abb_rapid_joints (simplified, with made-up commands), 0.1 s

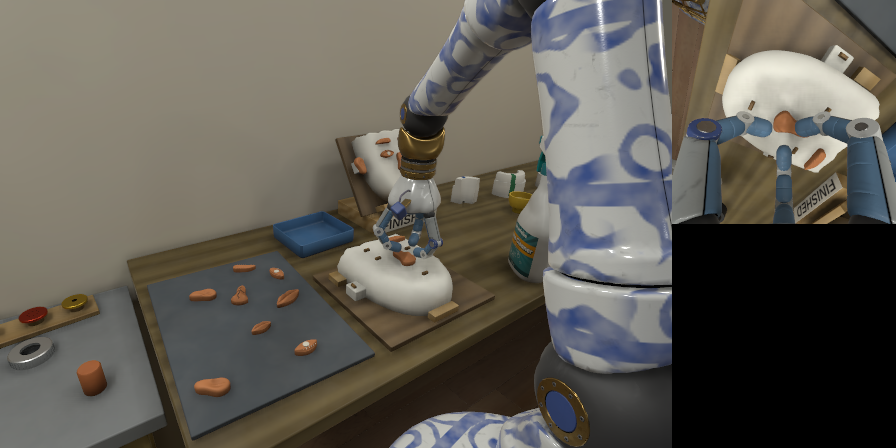R joints 26 18 -5 108 2 54 -24, 427 -213 82, 1 0 -100, 99 -14 1, 29, tips 0 -23 132, 20 11 132, -20 11 132. Torso joints 542. Base. Camera 43 309 431, 68 -60 -42, -66 -75 1
MoveAbsJ [25.7,18.3,-5.2,107.6,2.0,53.9,-23.8], v10, fine, tool0;
g_MoveTo 29.1;
Set_thumb [0.0,-22.8,131.9];
Set_index [19.5,10.6,132.3];
Set_middle [-19.5,11.3,132.3];
Set_torso [541.6];
Set_base [0.0,0.0,0.0];

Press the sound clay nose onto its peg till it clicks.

MoveAbsJ [25.7,18.3,-5.3,107.5,2.0,54.1,-23.8], v10, fine, tool0;
g_MoveTo 29.8;
Set_thumb [0.0,-23.0,131.9];
Set_index [19.2,10.4,132.2];
Set_middle [-19.2,11.0,132.2];
Set_base [0.0,-0.1,0.0];
